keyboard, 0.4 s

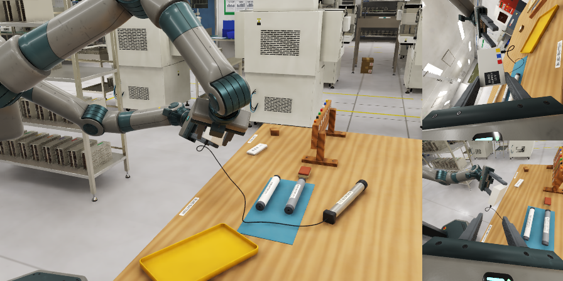R -2 343 958, -14 63 77, 96 27 -5, 58. L 18 392 1133, 58 2 -81, -46 83 -31, 69. Camera 569, -1 34 94, 100 2 0

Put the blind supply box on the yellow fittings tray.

R> d7 r27 w3 k10 q6 l12 z21 L> a2 r5 s10 i3 j15 x10
